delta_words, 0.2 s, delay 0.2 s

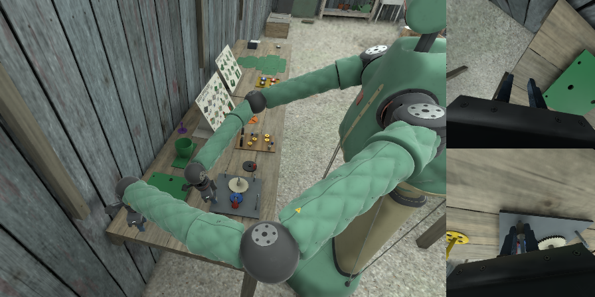R -28 899 674, 36 93 9, -24 0 97, 16. L -296 822 496, 0 100 0, -9 0 100, 30. Base. Camera 944, 1 66 75, 100 -2 0

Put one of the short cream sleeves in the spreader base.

R down 12 tipaway 0 open 14 L right 0
